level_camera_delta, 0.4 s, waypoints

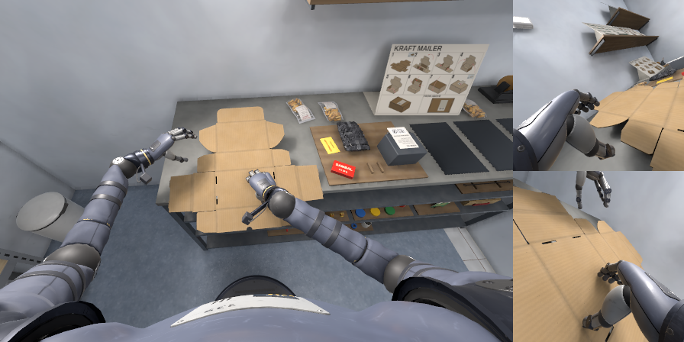R 1 661 356, -2 97 26, -50 -23 83, 83, tips 14 -2 124, 21 96 125, 4 96 125, -12 96 122, -28 97 106. L -256 583 499, 60 68 42, -40 71 -58, 83, tips 15 2 124, 21 -95 126, 4 -96 125, -12 -97 122, -27 -93 108. Base. Head -4 56. Camera 1500, 0 83 56, 100 0 0

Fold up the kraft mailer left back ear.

R501509500509500500501t503500500i500499500m501502501r500500500l500501500 L500501502500500500500t500500500i500500499m500500500r500500500l499496499 B500500500 E505498
